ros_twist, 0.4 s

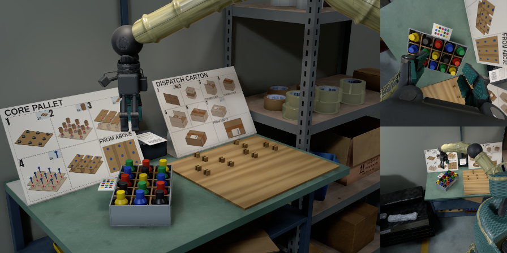R 964 -79 245, -1 0 -100, 36 -93 -1, 80. Base. Camera 368 1042 670, 33 -88 -33, -94 -35 0

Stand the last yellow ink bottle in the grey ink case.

finished: true
